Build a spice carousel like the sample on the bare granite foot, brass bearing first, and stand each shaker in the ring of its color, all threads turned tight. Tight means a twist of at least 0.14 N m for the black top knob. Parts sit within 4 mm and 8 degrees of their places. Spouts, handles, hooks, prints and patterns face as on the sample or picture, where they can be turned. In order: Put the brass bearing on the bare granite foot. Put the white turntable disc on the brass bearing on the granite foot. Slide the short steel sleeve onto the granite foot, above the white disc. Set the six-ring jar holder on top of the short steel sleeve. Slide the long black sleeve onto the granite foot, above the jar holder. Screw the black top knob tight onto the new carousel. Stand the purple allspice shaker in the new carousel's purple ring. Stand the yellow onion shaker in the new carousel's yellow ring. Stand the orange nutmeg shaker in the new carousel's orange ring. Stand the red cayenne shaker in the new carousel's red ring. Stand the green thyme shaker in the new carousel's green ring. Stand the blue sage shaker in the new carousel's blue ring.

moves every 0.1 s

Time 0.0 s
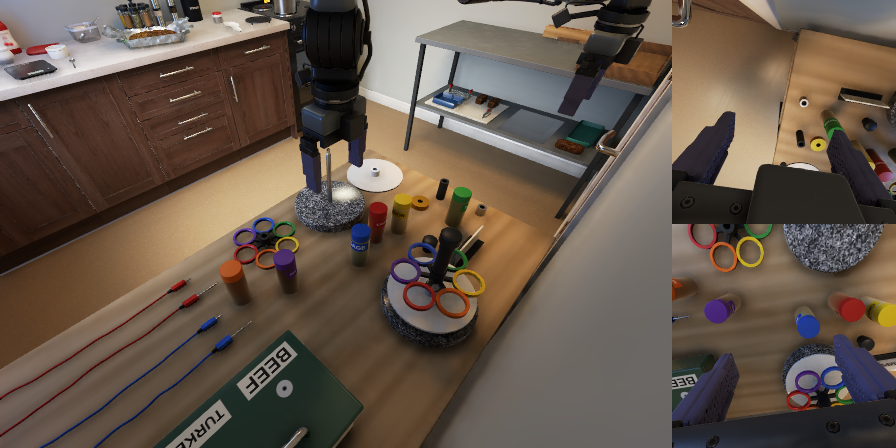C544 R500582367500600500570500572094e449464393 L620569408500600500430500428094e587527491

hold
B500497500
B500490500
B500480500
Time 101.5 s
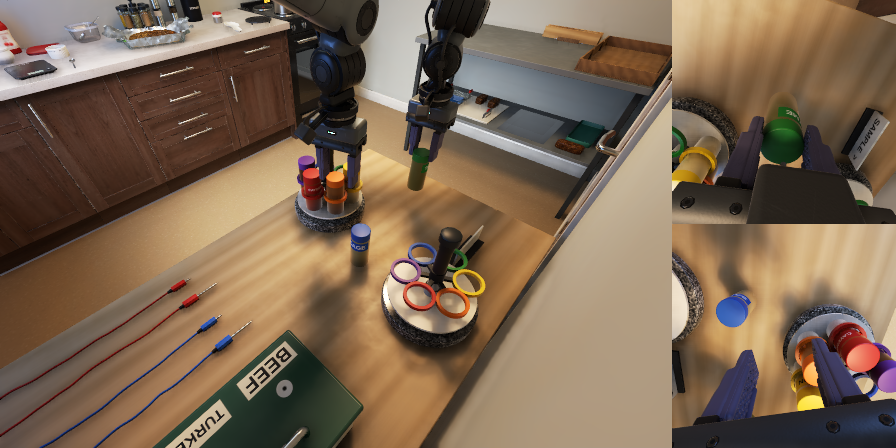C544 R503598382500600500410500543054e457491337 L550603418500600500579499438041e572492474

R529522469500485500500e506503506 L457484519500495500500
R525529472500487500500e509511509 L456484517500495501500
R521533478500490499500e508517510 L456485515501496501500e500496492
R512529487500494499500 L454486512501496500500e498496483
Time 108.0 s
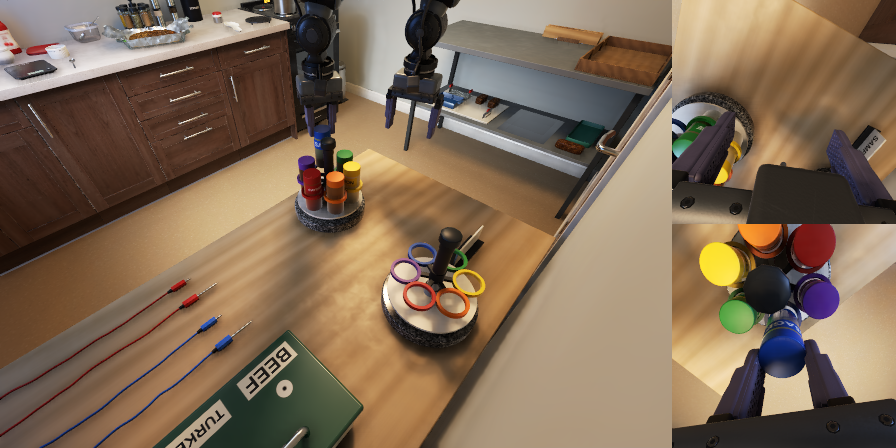C544 R491595430500600500404500473040e479491366 L544593429500600500587500451094e573487485

R500511501
R500517501
R500522500e497523500
R500525500e494531498
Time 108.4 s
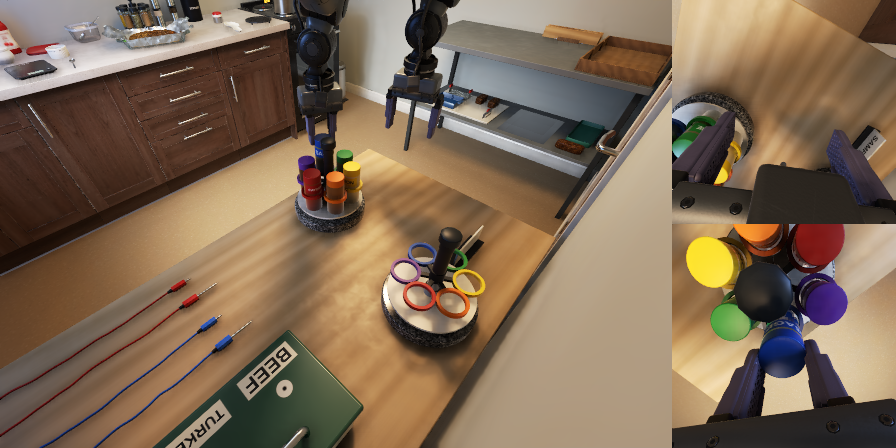C544 R491602430500600500404500473040e479497366 L544593429500600500587500451094e573487485

R500525500e493532499
R500517500e494523498
R499509499500500500510e495515498
R500504499500500500508e497508499
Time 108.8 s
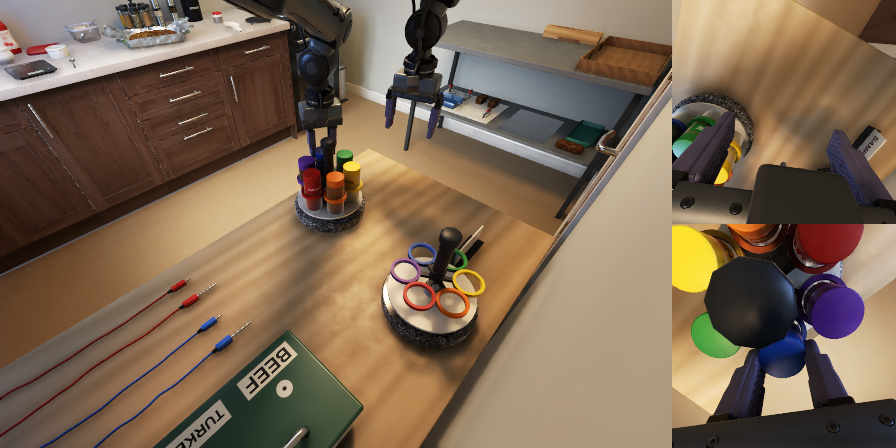C544 R490610430500600500404500473040e476508365 L544593429500600500587500451094e573487485

hold
hold
hold
hold
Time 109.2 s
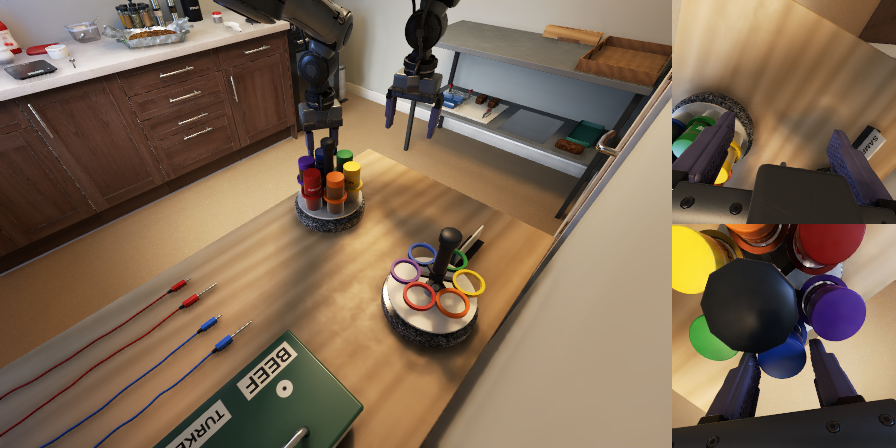C544 R491610430500600500404500473048e476509365 L544593429500600500587500451094e573487485

hold
hold
R500489500
R498478500
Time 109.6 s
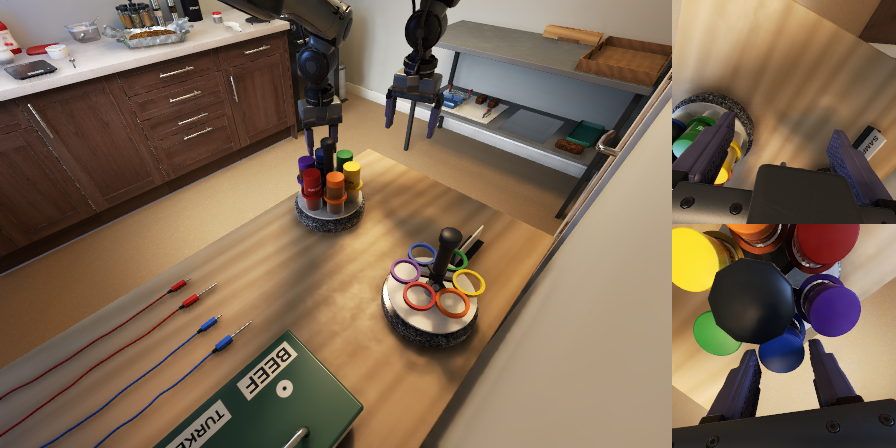C544 R490607430500600500404500473048e476508365 L544593429500600500587500451094e574487485

R491469497
R481466493500500500540e499475487
R470473486500500500540e497472485
R462482481500500500540e495471484
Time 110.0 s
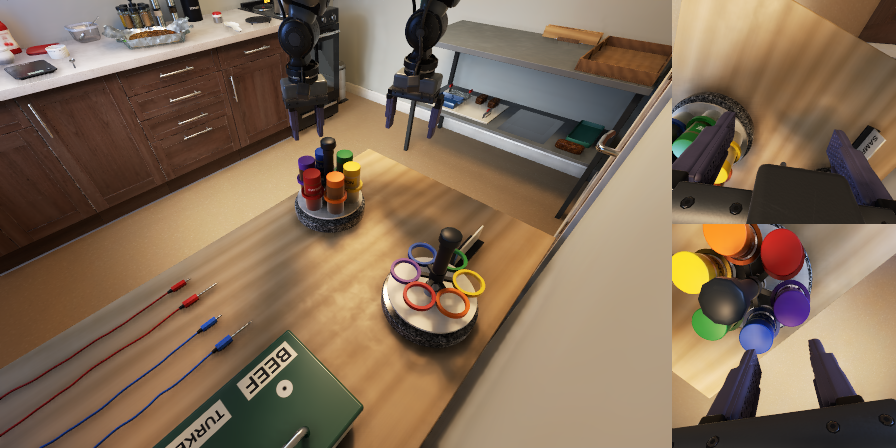C544 R480594426501600500404501473048e476498360 L544593429500600500587500451094e573487485

R460488475500500500540e490476479
R462490470500500501540
R467491466500500501535
R472491463
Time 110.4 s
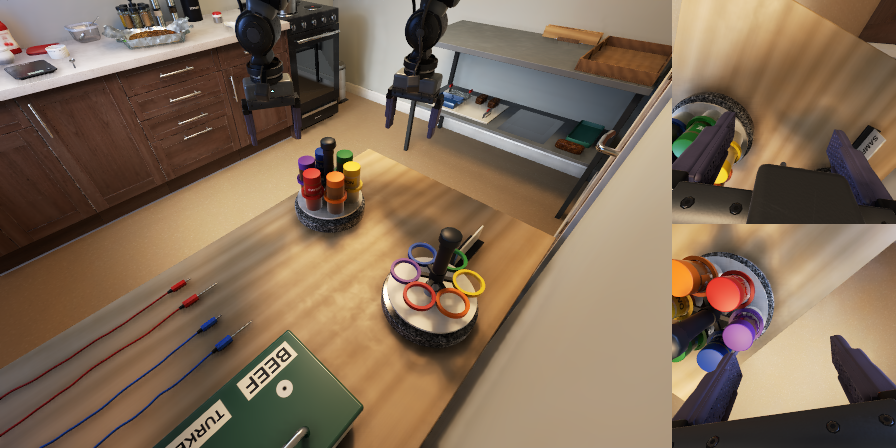C544 R464590412500600500404501473088e468490348 L544593429500600500587500451094e573487485

R478491459
R483492456e454491456
R488500456
R492509460
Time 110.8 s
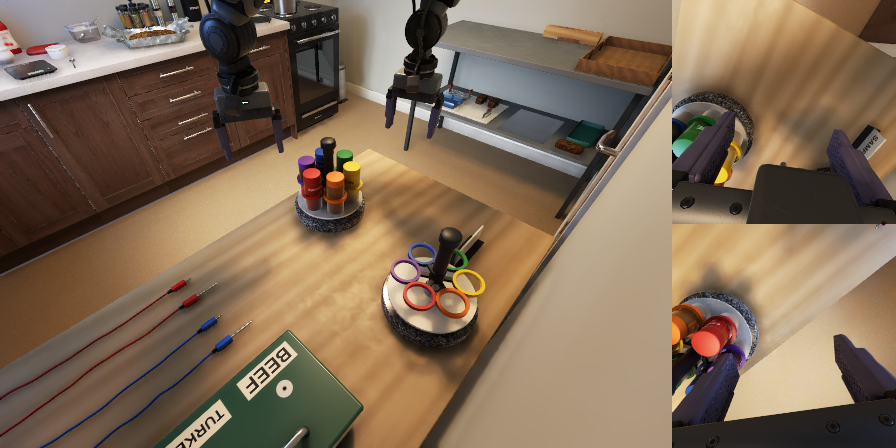C544 R457588396500600500404500473094e448486330 L544593429500600500587500451094e573487485

R496515475
R499516490
R500511499
hold
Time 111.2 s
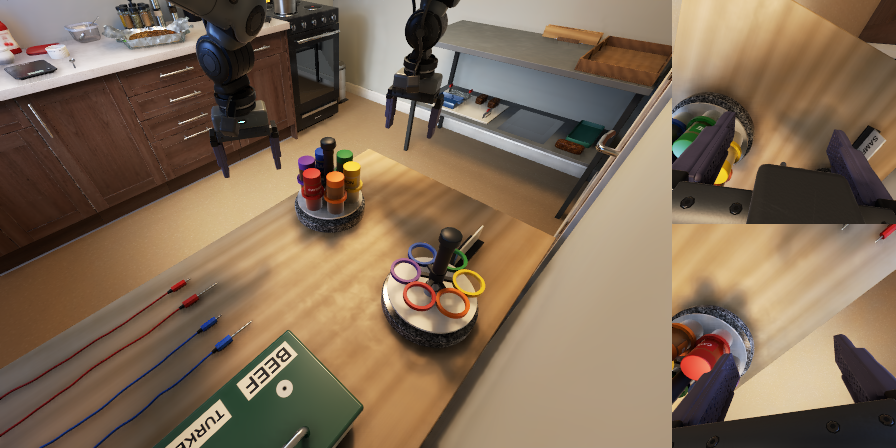C544 R456594389500600500404500473094e440490326 L544593429500600500587500451094e573487485

L500500500
hold
hold
hold
